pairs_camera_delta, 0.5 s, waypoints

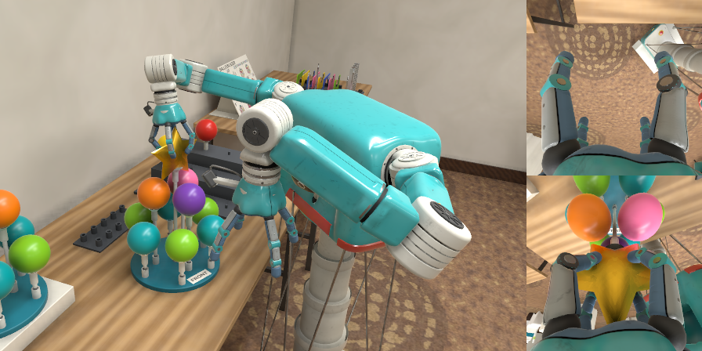R -234 -64 1249, 11 96 27, 99 -12 1, 51, tips 0 -32 123, 33 0 123, 0 32 123, -33 0 123. L -13 117 794, -7 90 43, -45 -42 79, 126, tips 0 73 123, 73 0 123, 0 -73 123, -73 0 123. Base. Camera 1602, 7 -90 -43

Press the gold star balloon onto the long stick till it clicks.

R: position x=+0 y=+4 z=+2 rotation rx=-0.1 ry=+0.0 rz=+0.1 grip=+9 thumb thumb_x=+0 thumb_y=-5 thumb_z=+0 index index_x=+5 index_y=+0 index_z=+0 middle middle_x=+0 middle_y=+5 middle_z=+0 ring ring_x=-5 ring_y=+0 ring_z=+0 | base forward=+0 left=+0 turn_left=+0.0
